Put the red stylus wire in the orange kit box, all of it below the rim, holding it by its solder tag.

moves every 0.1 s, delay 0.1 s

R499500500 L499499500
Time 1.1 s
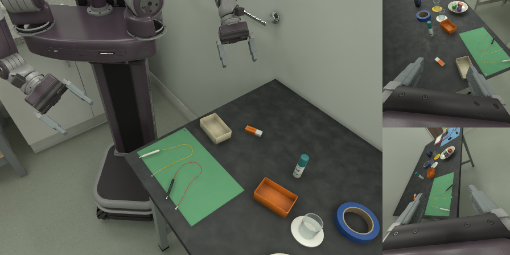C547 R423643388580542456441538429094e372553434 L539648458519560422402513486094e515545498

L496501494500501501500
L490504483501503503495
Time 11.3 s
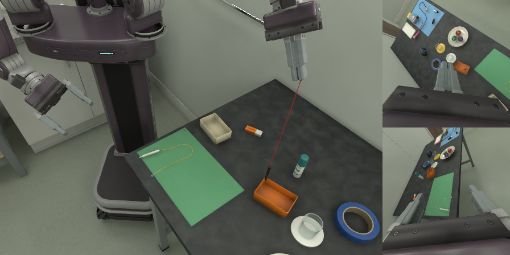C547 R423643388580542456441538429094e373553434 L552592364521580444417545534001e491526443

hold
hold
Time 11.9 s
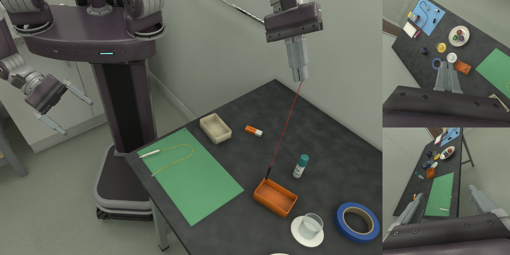C547 R423643388580542456441538429094e373553434 L552592364521580444417545533001e491526443

hold
hold
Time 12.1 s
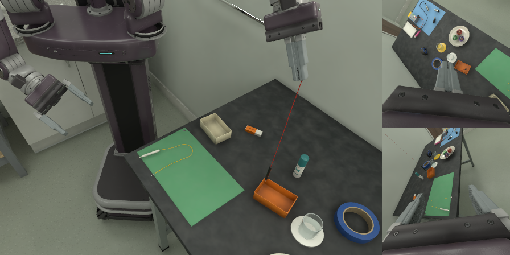C547 R423643388580542456441538429094e373553434 L552592364521580444417545533001e491526443

L499499501
L498504501
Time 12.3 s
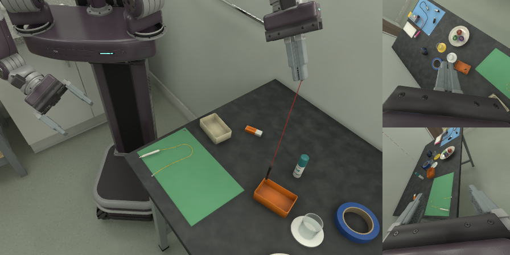C547 R423643388580542456441538429094e373553434 L552592364521580444417545533001e491526443

L497512501
L497518501
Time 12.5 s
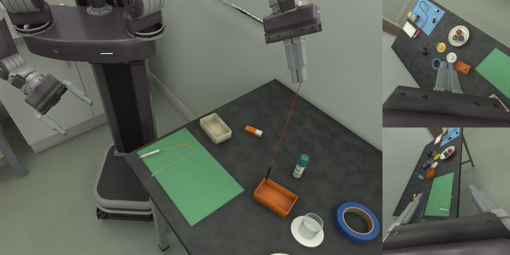C547 R423643388580542456441538429094e373553434 L551594364521580444417545533001e491526443

L498521501
L499522501
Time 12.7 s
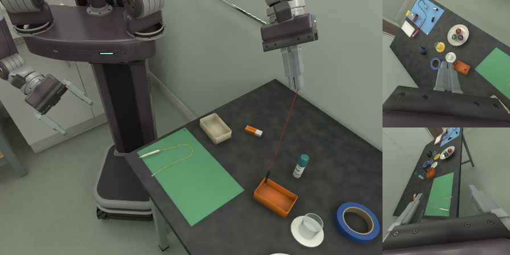C547 R423643388580542456441538429094e373553434 L551599364521580444417545533001e491527442

L499522501
L504517496
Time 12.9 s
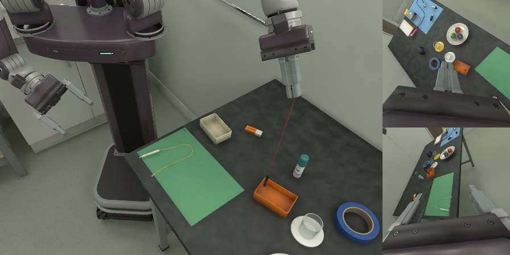C547 R423643388580542456441538429094e373553434 L551604364521580444417545534001e493528441

L514508487
L522504478
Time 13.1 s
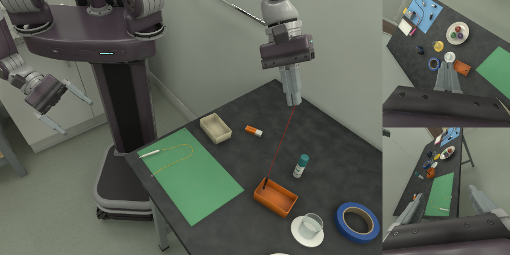C547 R423643388580542456441538429094e373553434 L553608362521580444417545534001e495530439

L526504472
L524505472
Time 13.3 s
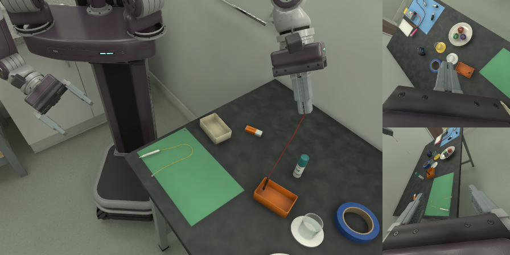C547 R423643388580542456441538429094e373553434 L559609356521580444417545534001e499534435

L519506477
L512506485
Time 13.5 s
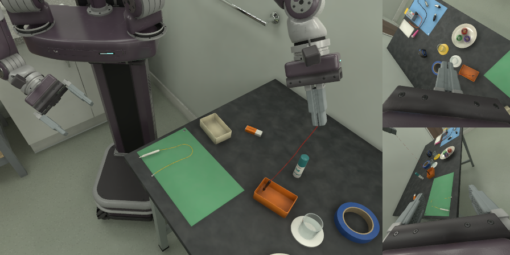C547 R423643387580542456441538429094e373553434 L564611350521581445417545534001e503541430

L506505492
L502505498
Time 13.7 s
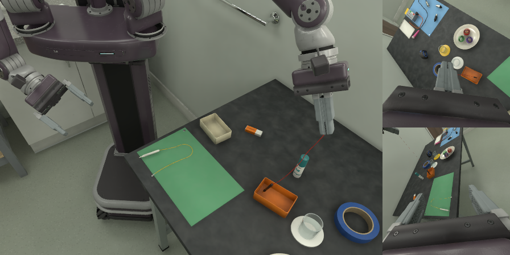C547 R423643387580542456441538429094e372553434 L567613347521581445417545534001e506546427

L499506501
L497508503
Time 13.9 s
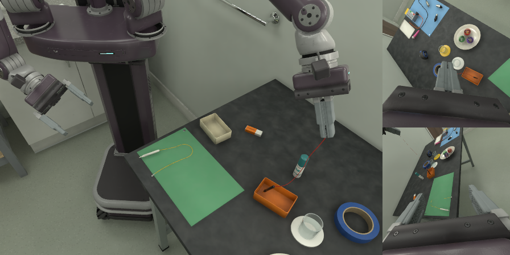C547 R423643388580542456441538429094e372553434 L567615347521580444417545534001e507547426

L496511505
L495514506
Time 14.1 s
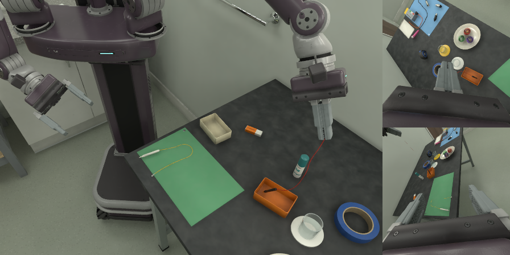C547 R423643388580542456441538429094e372553434 L566617347521580444417545533001e507547426

L494516507
L494517508
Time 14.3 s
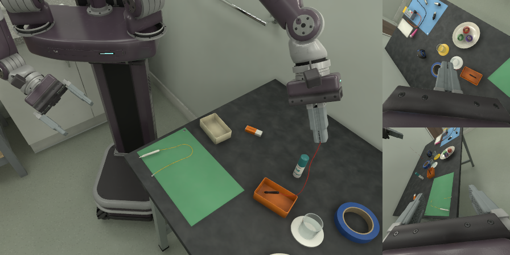C547 R423643388580542456441538429094e372553434 L565621348521580444417545533001e507547426

L493517509
L488513513
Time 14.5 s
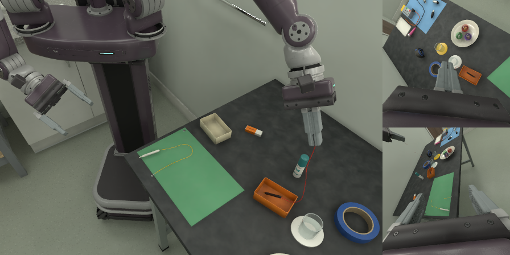C547 R423643388580542456441538429094e372553434 L564625350521580444417545533001e507547426

L480508520
L474506523
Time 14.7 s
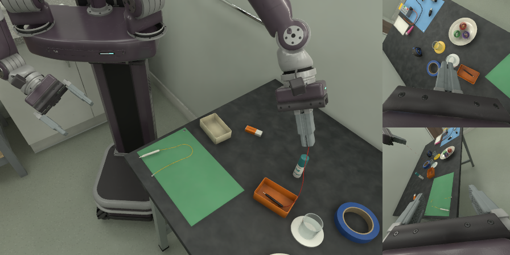C547 R423643387580542456441538429094e372553434 L561628353522580444417546533001e506546427

L469510523
L468518521502501501500
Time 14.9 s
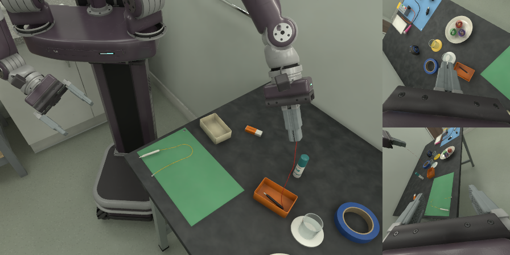C547 R423643388580542456441538429094e372553434 L555629358522580444418546533001e503542430

L471526517503500502500
L483533512504500502500
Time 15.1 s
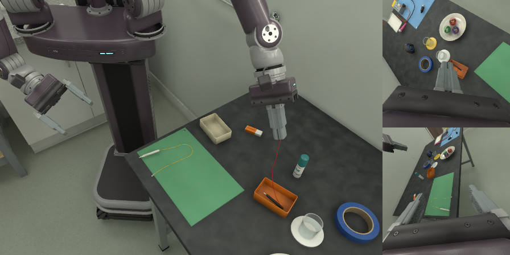C547 R422643388580542456441538429094e372553434 L548634362521581445417545534001e501540431

L501537511505500502500
L517536506504500502500
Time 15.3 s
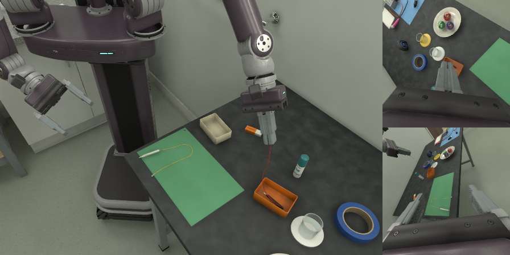C547 R423643388580542456441538429094e373553434 L546642364520583448417543535001e501542430

L527531498503500502500
L531525489503500501500
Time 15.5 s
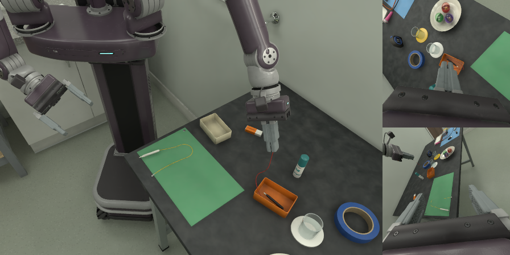C547 R423643388580542456441538429094e373553434 L551650365518585450416540537001e505547427

L531521482503500500500
L529520477502500500500
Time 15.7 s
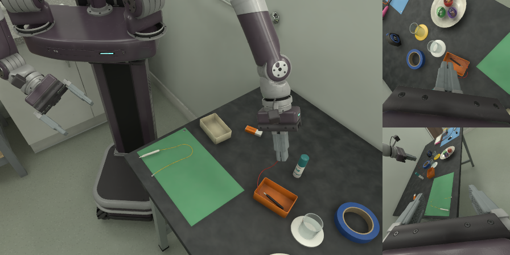C547 R423643388580542456441538429094e373553434 L558656362517586452416538538001e511554424

L527520474502500500500
L520523475502500500500
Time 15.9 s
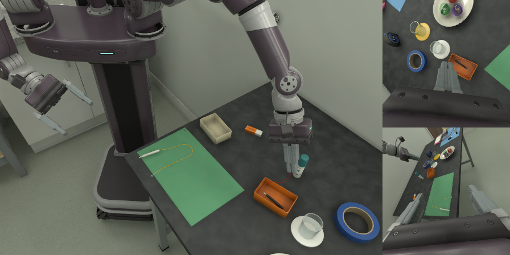C547 R423643388580542456441538429094e372553434 L564661356516587454415536539001e515563421

L511528478502499501500
L499531487503499501500
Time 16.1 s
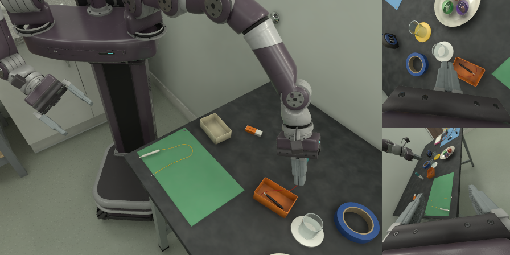C547 R423643388580542456441538429094e372553434 L568668351515589456415535540001e517574417

L487533499503500500500
L481530513502500500500
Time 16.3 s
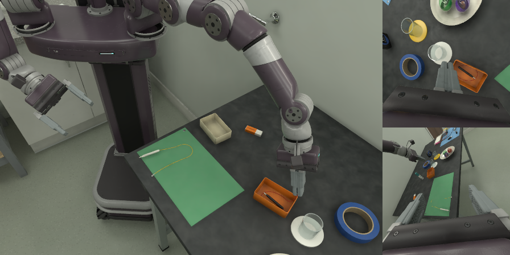C547 R423643387580542456441538429094e372553434 L567675349515590459415532541001e517584415

L481526526502500500500
L482523531503500501500
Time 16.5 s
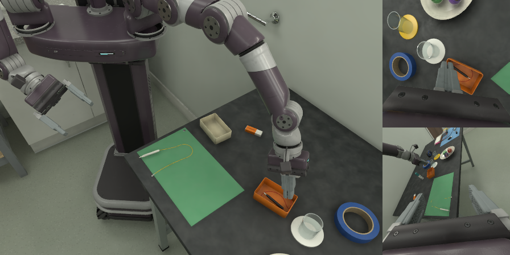C547 R423643387580542456441538429094e372553434 L563682353514591461415531541001e517585414

L481524529503500501500
L484524521503500501500
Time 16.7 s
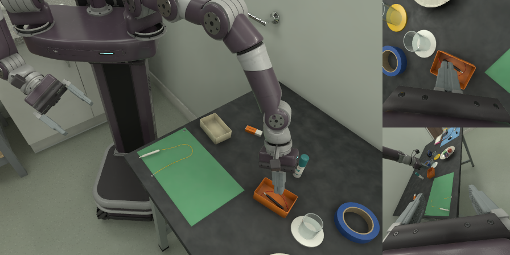C547 R423643388580542456441538429094e372553434 L559687359514592463414530542001e517583415

L491521511
L496519504
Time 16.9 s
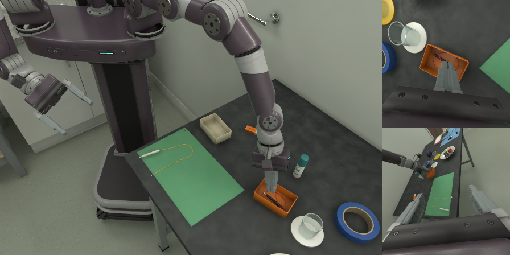C547 R423643388580542456441538429094e372553434 L556693363513593465414528543001e517584415

L499516501
L499512501
